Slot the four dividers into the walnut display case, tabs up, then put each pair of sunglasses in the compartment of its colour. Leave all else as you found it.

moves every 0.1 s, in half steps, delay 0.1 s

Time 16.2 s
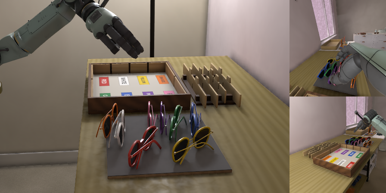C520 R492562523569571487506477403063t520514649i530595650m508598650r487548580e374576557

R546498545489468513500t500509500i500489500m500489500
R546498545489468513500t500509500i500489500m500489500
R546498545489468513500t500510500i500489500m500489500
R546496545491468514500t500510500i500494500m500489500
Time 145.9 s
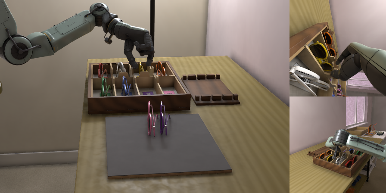C520 R495590592519567429598482510018t520526650i521575650m508553589r487548580e387576578

R506472418500504500500t500508500
R509494402500506500500t500512499
R510500398501506498500t500512499
R508500397501506498500t500507499
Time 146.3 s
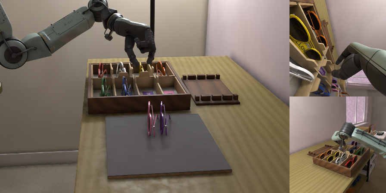C520 R497585571517568429598482506010t520535650i521575650m508553589r487548580e385578570

R508500397501506498500t500503499
R508500399501506498500
R508500397500506500500
R508500397500506500500
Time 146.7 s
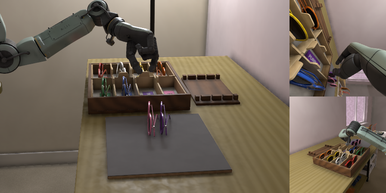C520 R498585548514569429598482501007t520538649i521575650m508553589r487548580e383579564

R508498397501506498500
R508498397
R508498397499504497500
R506504403501506498500
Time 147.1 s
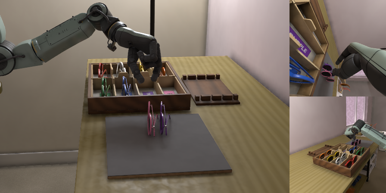C520 R500585525511569429598481497007t520538649i521575650m508553589r487548580e383579558

R508514412501506498500
R505524432
R502530467500502500500
R501526492
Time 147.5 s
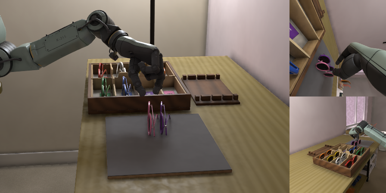C520 R501590510509570429598481494007t520538649i521575650m508553589r487548580e383579555

R500514500
hold
hold
R503510503498504499500t500501500i501498500
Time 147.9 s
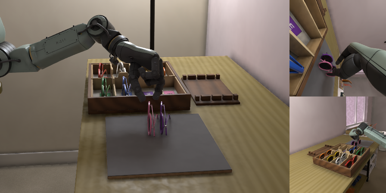C520 R501591510509570429598480494007t520538649i521575650m508553589r487548580e383579555

R506522506498508499500t500504500i501494500
R505524504
R501520503t499504500i500494500
Rt499504500i500494500
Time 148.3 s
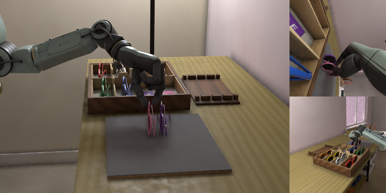C520 R502596511507569428598480490000t520541649i522569651m508553589r487548580e383579556

R500502500t500504500i501494500
Rt500504500
Rt500504500i500497499
Rt500502499i500495498
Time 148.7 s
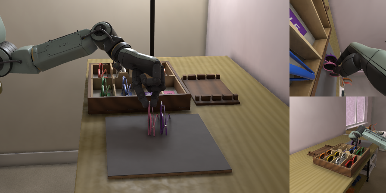C520 R502596511507569428598480490000t519545649i522564651m508553589r487548580e383579556

R500498500t501506498i501492498m500500498r500501498
R500488500t502509496i502489496m500499496r500500496
R500474500t502510497
R500452500i502490497m500500496r500500496
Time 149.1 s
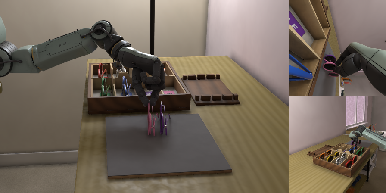C520 R502595511507569428598480490000t519545648i522562650m508552587r487548577e384579556

R500436500t501510497m500500496r500500497
R500434500m500500496r500500497
R500444500m500500496r500501497
R500466500
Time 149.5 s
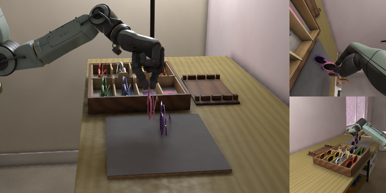C520 R502580511507569428597480491000t519545648i523562650m508552581r487549572e388578556

Rm500500496r500501497
hold
Rm500501497r500501497
R501498503
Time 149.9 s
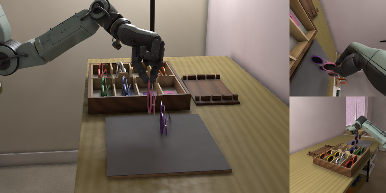C520 R502579511507569428598480490000t519545648i523562650m508553577r487550569e389577556

R503488509
R504478520t502511497m500501499r500501499
R510478547500498500500
R518486575500496500500
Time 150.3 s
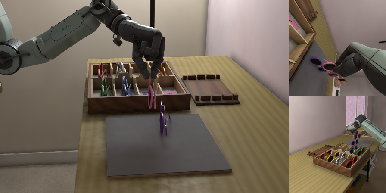C520 R503575517508569428598480491000t520545649i523562650m508554575r487551567e391577557

R521494591500496500500
R521496595500496500500
R523496596500496500500
R523498596500496500500
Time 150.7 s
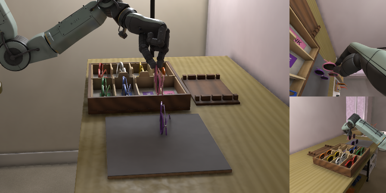C520 R508574537510569428598480494000t520545649i523562650m508554575r487551567e396575563

R523496598500494500500
R523498598502494501500
R523498596502496501500
R520502593500496500500
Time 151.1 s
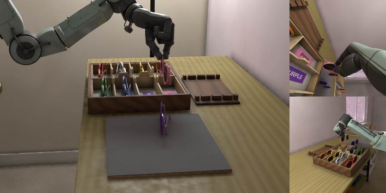C520 R512574556512569429598480497000t520545649i523562650m508554575r487551567e400573569

R517520577500496500500
R514544555502496501500
R506558527
R502562507
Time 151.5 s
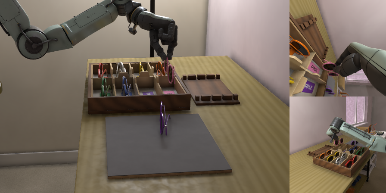C520 R516580572514569429598480500000t520545649i523562650m508554575r487551567e403570576

R500564500
R501560498
R498546499
R498528499
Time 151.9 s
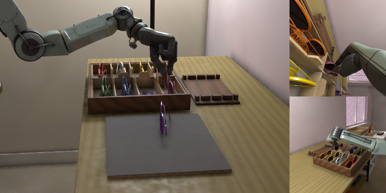C520 R516595572514569429598480500000t520545649i523562650m508554575r487551567e400572575

R500512500
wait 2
Rt501505499i500496499
Rt501500500i500501500
Rt500499500
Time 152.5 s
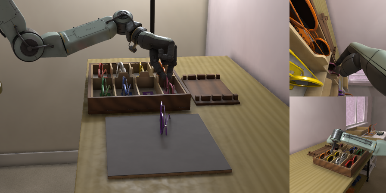C520 R516596572514569429598480500000t519545649i523562650m508554575r487551567e400572575

hold
Rt501500500i500502501
Rt501500499i500504501
Rt501497499i499510501m500500501r500500501
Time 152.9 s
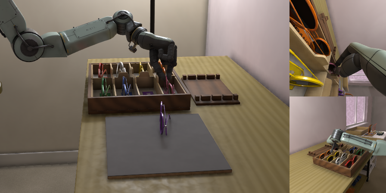C520 R516596572514569429598480500000t519542649i523563651m508554575r487551567e400572575

R500500500t500493499i498513499m500499506r500498506
Rt500493500m500499507r500497508
Ri499505500r500497508
Rm500498505r500499506
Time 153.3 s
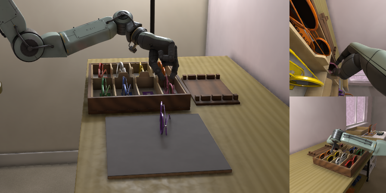C520 R516596572514569429598480500007t519538648i522574650m508553581r487549572e400572575

Rt500497501m500498505r500500504
R498490499t500496501m500499505
R498472499
R499454485m499501502r500500501
